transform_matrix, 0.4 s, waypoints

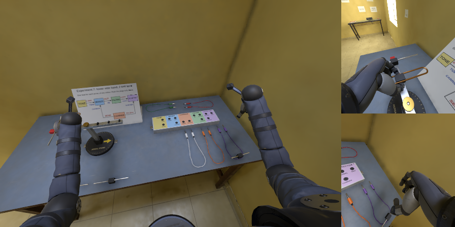R 517 -501 259, 0 0 -100, 42 -91 0, 25, tips 16 19 107, 16 74 107, 6 44 74, -10 41 66, -22 39 59. L 669 419 210, 54 1 -84, -2 -100 -2, 13, tips 15 -28 124, 15 -67 125, 7 -45 62, -10 -43 55, -22 -42 51. Base. Head -12 45. Camera 130 -17 754, 69 -15 -71, -21 -98 0
right matrix: 0.906 0.424 0.005 0.517 0.424 -0.906 0.004 -0.501 0.006 -0.001 -1.000 0.259; gripper: 0.025; thumb: 0.016 0.019 0.107; index: 0.016 0.074 0.107; middle: 0.006 0.044 0.074; ring: -0.010 0.041 0.066; little: -0.022 0.039 0.059
left matrix: 0.844 -0.021 0.536 0.669 -0.031 -0.999 0.010 0.419 0.536 -0.025 -0.844 0.210; gripper: 0.013; thumb: 0.015 -0.028 0.124; index: 0.015 -0.067 0.125; middle: 0.007 -0.045 0.062; ring: -0.010 -0.043 0.055; little: -0.022 -0.042 0.051
base: 0.000 0.000 0.000
head: -0.208 0.793

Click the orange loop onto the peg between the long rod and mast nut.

right matrix: 0.906 0.424 0.005 0.517 0.424 -0.906 0.004 -0.501 0.006 -0.002 -1.000 0.259; thumb: 0.016 0.019 0.106; index: 0.017 0.075 0.107; middle: 0.007 0.044 0.074; little: -0.021 0.039 0.059
left matrix: 0.844 -0.021 0.537 0.669 -0.031 -0.999 0.010 0.419 0.536 -0.025 -0.844 0.210; gripper: 0.021; thumb: 0.015 -0.021 0.124; index: 0.015 -0.072 0.125; middle: 0.007 -0.043 0.072; ring: -0.010 -0.041 0.061; little: -0.021 -0.039 0.057
